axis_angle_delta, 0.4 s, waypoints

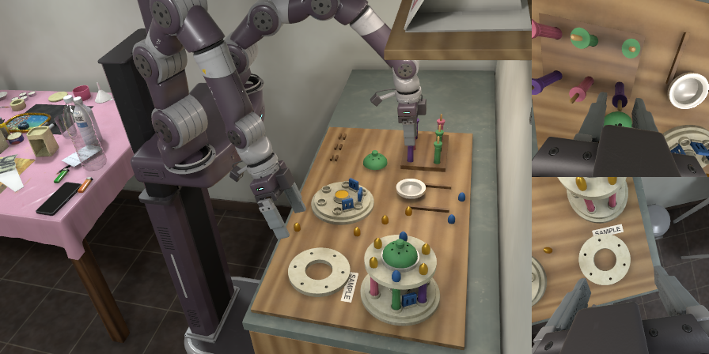R 348 -305 197, 37 -15 -92, -7 -99 13, 94. L 553 190 109, 7 -1 -100, 0 -100 1, 39. Base. Camera 673 -1109 944, -34 74 -58, 94 31 -14

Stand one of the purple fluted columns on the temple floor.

right position: 0.0 0.0 0.0
left position: -0.1 0.0 -1.9; rotation: 0.08 1.00 0.01 0.1; gripper: 1.7
base: 0.0 0.0 0.0
